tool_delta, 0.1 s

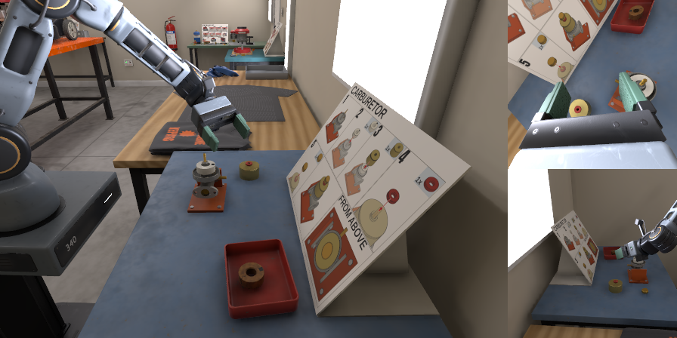R -60 284 678, 56 53 -63, -78 10 -61, 80. Camera 427, 0 48 88, 100 0 0

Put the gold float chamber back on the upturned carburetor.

R489471501523495485500
